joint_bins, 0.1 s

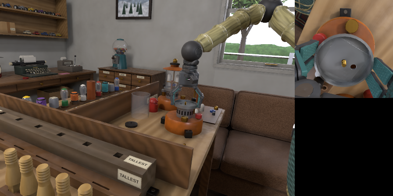R joints 132 28 53 120 -63 -62 -48, 597 -35 109, 1 0 -100, 86 51 1, 103. Torso joints 507. Camera 170 702 358, 64 -72 -27, -73 -68 5

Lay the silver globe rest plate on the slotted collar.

127 129 128 128 129 128 127 255 128
